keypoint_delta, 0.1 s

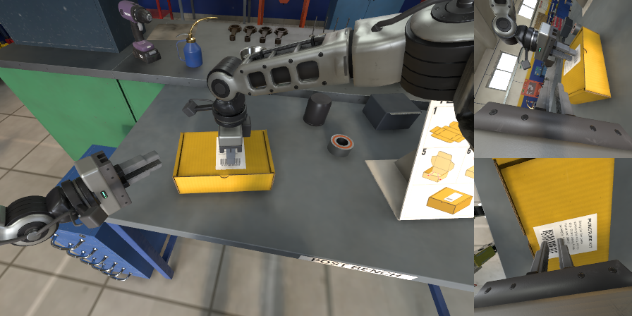R -16 405 361, 0 100 2, -5 -2 100, 19. L -174 343 291, 73 9 67, 0 99 -14, 12. Base. Head 0 49. Camera 499, 0 75 66, 100 0 0

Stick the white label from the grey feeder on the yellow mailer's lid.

R500513501500500500500500500 L501501501499499499499499500 B500500500
